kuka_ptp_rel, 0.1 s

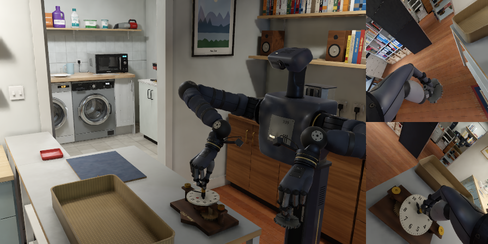R joints 108 21 -111 112 61 -66 91, 514 -3 125, 1 0 -100, 98 17 1, 0, tips 15 45 124, 24 52 126, 6 49 124, -10 41 61, -21 40 55. L joints 106 78 -97 121 65 -76 61, 493 361 185, 1 0 -100, -97 -26 -1, 5, tips 15 -34 124, 23 -51 125, 7 -58 125, -10 -42 56, -22 -42 51. Torso joints 641. Base. Camera 1219 915 666, -54 -81 -25, -84 55 1

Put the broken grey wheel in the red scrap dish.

R: SET_index({index_x -0.2, index_y 0.1, index_z -1.1})
L: GRIP(0.0)
